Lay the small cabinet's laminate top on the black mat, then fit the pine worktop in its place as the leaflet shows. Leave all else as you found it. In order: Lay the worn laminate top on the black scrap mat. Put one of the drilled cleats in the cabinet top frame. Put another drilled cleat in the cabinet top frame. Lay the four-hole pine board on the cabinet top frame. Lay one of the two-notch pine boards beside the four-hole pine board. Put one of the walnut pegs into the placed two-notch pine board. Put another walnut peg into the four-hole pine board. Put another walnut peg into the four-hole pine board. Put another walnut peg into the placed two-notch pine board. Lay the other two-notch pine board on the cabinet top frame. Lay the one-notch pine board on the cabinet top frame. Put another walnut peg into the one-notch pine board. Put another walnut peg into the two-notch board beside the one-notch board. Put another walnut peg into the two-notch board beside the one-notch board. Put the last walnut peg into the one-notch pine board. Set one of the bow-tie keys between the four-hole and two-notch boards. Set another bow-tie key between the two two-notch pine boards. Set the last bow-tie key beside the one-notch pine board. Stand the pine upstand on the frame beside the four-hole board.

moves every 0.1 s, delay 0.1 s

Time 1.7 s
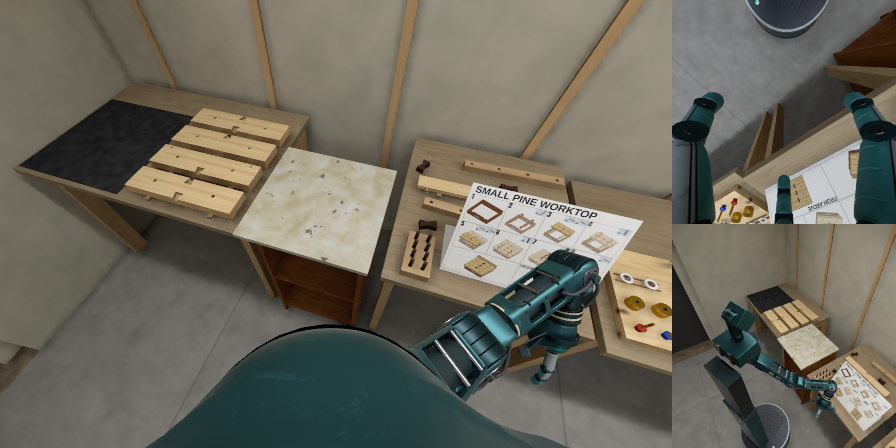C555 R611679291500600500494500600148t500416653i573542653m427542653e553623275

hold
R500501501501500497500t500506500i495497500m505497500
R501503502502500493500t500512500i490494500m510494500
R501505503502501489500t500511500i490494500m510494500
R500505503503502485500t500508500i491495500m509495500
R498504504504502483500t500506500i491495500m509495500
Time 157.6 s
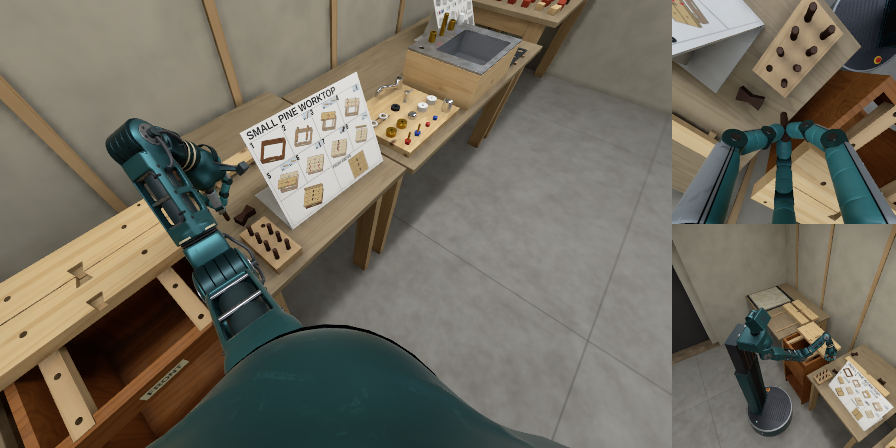C555 R427632356502600502450502414005t500491651i510506652m490506651e455611298

R454490479499490500500t500521487i470484476m529485477
R454490479499491501500i470484476m529485477
R454491479499491501500i470484476m529485477
R454493478500490501500i470484476m529485478
R455495478500489501500i470484476m529485478
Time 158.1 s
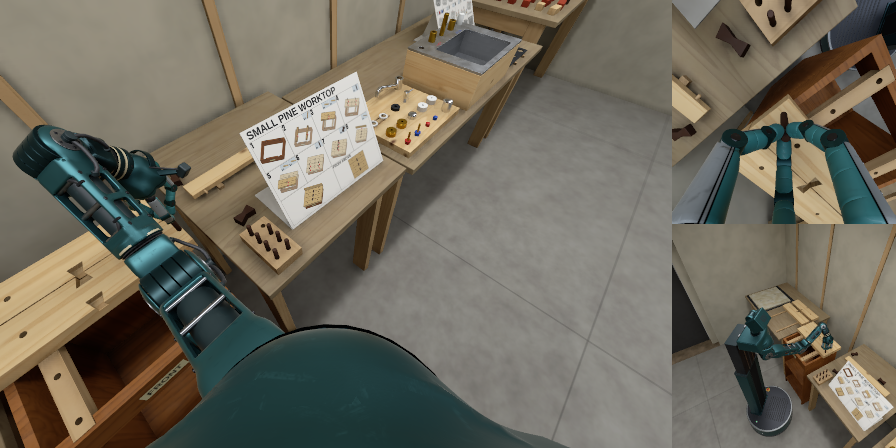C555 R402627345501600501467501406005t500491651i510506652m490506651e441603292

R459499480499489502500i470484475m529485477
R464503483499490502500i470484476m529485477
R476508488500493501500i470484476m529485477
R488510494500495500500i470484475m529485477
R495508498500497500500i470484475m529485477
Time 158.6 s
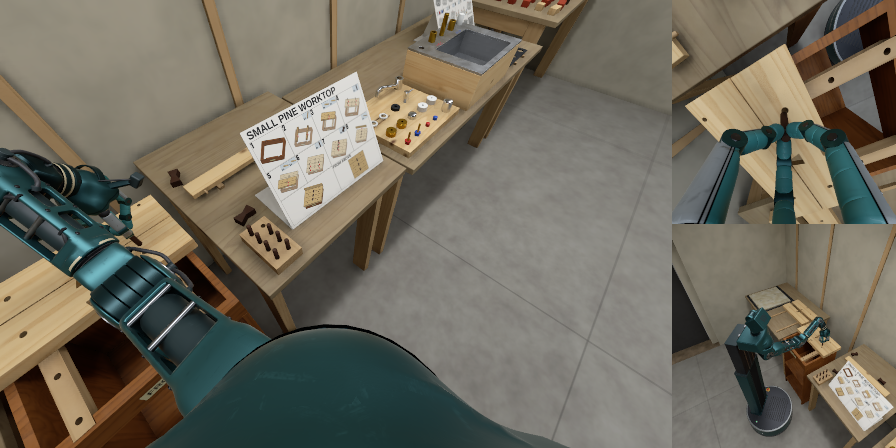C555 R384629336500600500483500401005t500491651i510506652m490506651e433596286

R498505500i470484475m529485477
Ri470484475m529485477
Ri470484475m529485477
Ri470484475m529485477
Ri470484475m529485477
R501501500i470484475m529485477
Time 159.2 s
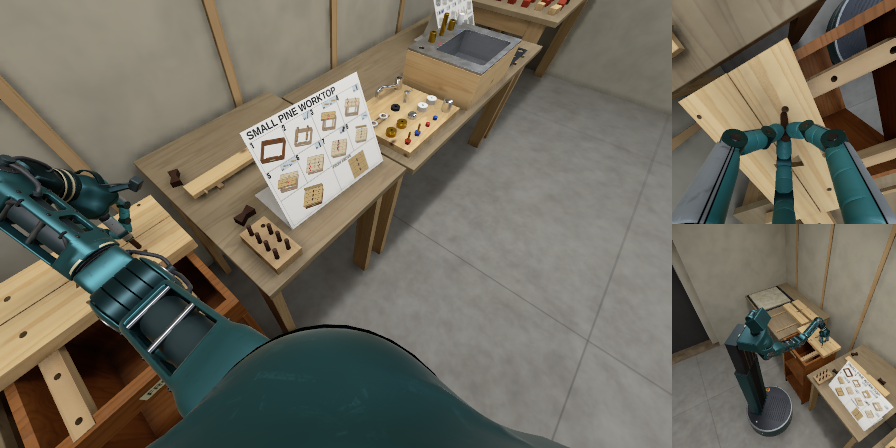C555 R382630335500600500485500401005t500491651i510506652m490506651e432596285

R501508500499499499500t500520487i470484475m529486477
R501514500498499499500i470484475m529486477
R501515501498500499500i470484475m529486477
R500513500i470484475m529486477
R500508500i470484475m529486477
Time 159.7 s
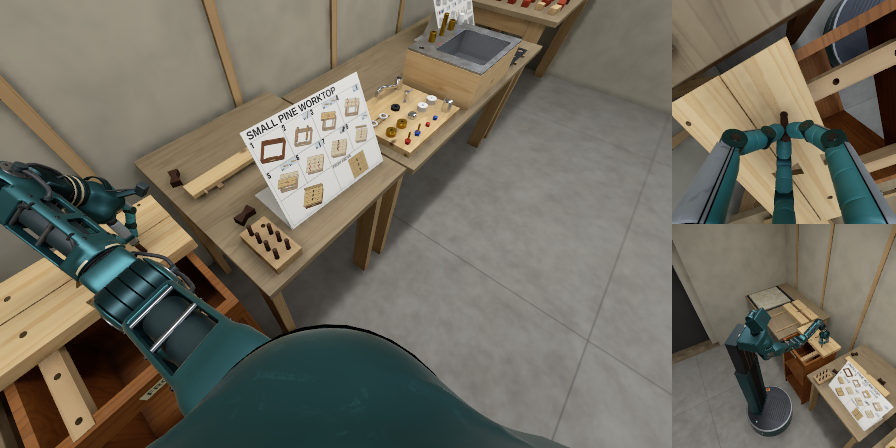C555 R383636335502600498485498401005t500491651i510506652m490506651e433597285

R500505500i470485475m529486477
Ri470485475m529486477
Ri470485475m529486477
Ri470485475m529486477
Ri470485475m529486477
R500502500i470485475m529486477
R501510500i470485475m529486477
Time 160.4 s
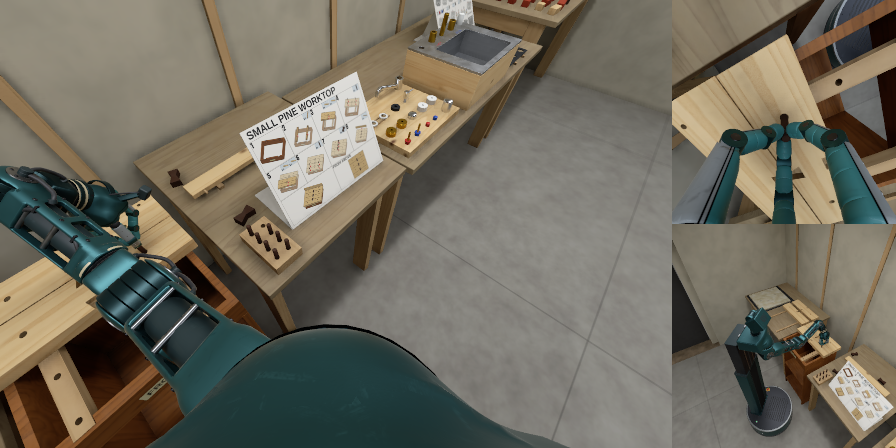C555 R383638335502600498485498401005t500491651i510506652m490506651e433598285

R501518500i470485475m529486477
R500519500i470485475m529486477
R500515500i470485475m529486477
R500510500i470485475m529486477
R501506500i469485475m529486477
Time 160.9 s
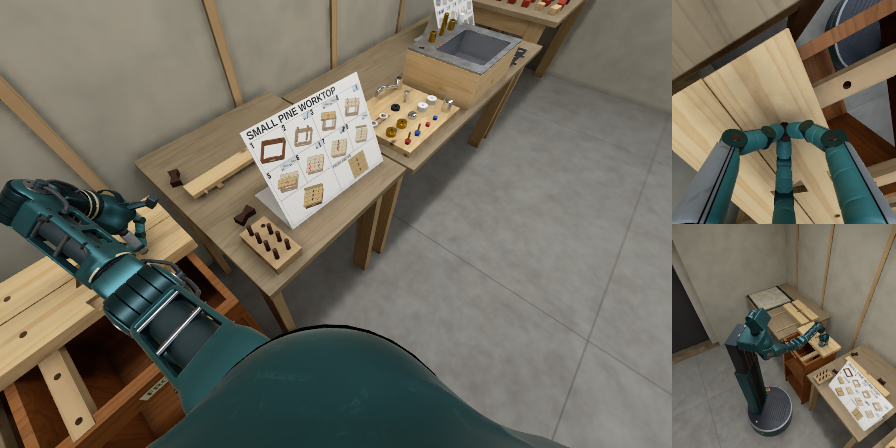C555 R383646335502600498485498401005t500491651i510506651m490506651e434600285

Ri469485475m529486477
Ri469485475m529486477
Ri469485475m529486477
Ri469485475m530486477
Rt500516491i476488483m523489484
R500500500t500505497i491496495m509496495
Rt500499500i501500500m499500500
Rt500499500
Rt500499500i501501500m499501500
Rt500498499i501501499m499501499
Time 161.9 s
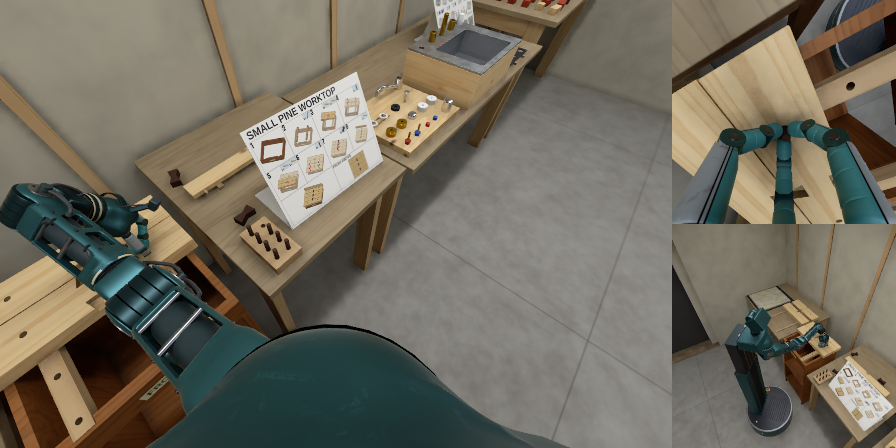C555 R383647335502600498485498401010t500489652i512507652m488507652e434601285

Rt500494500i504503500m495503500
Rt500492500i505503500m494503500
Rt500494501m496502501
hold
hold
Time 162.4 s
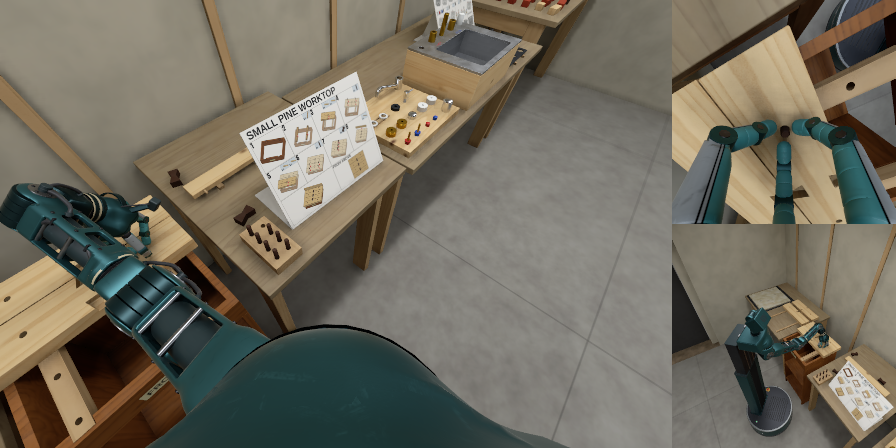C555 R383647335502600498485498401023t500481652i518510652m483510652e434601285

hold
R500494500
R500488500
R500487500
R500489500
R500493500
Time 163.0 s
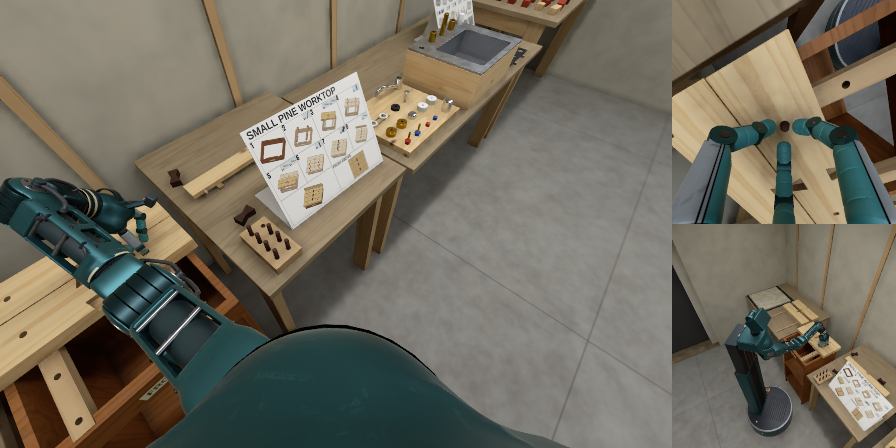C555 R383643335502600498485498401024t500480652i518510652m483510652e434600285

hold
R501500500
Rt500502500i498499500m502499500
Rt500504500i496498500m504498500
Rt500504500m504498500
Rt500504500i496498500m504498500
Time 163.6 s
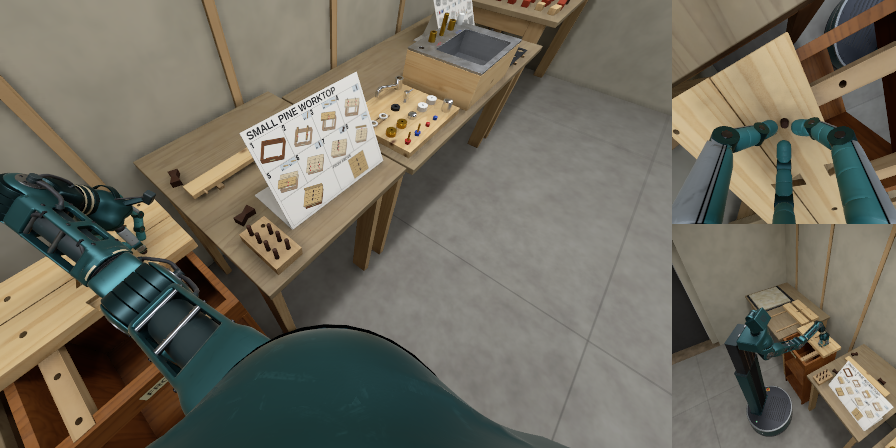C555 R383642336502600498485498401018t500483652i516509652m485509652e434599285

Rt500504500i496498500m504498500
Rt500504500i496498500m504497500
Rt500504500i496498500m504497500
Rt500504500i496498500m505497500
Rt500504500i496498500m505497500
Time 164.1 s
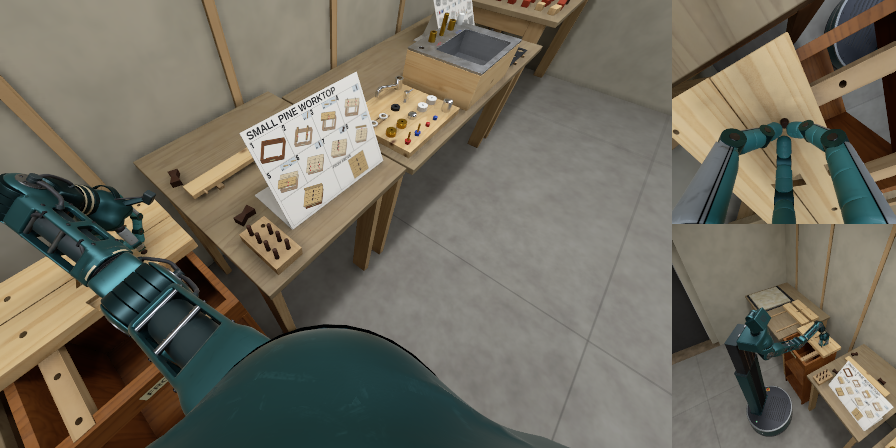C555 R383642335502600498485498401006t500489652i510506652m491505653e434599285

Rt500504500i496498500m505497500
Rt500505500i496497500
R499504500t500502499i498499499m504498498
R499507499t500505498i494496497m508496496
R499508499t500506497
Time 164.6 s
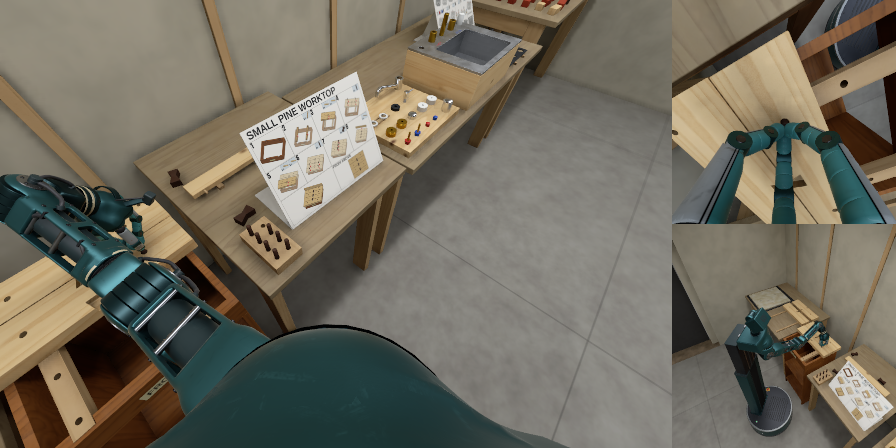C555 R383643335502600498485498401000t500492653i508504653m493504654e434599285

R500508500
R500507501
R500507500
R501506500t500507496i491495495m510494494
R501507500
